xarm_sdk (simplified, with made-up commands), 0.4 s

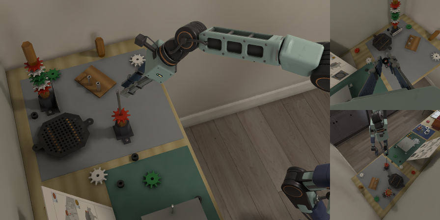R 755 107 1066, 59 22 -78, 34 -94 0, 21. Base. Camera 360 806 2111, 21 -52 -83, -93 -37 0
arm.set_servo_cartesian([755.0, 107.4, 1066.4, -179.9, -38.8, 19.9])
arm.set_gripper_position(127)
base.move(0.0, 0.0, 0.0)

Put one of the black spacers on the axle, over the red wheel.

arm.set_servo_cartesian([783.9, 110.1, 1072.9, -179.9, -39.4, 20.2])
arm.set_gripper_position(93)
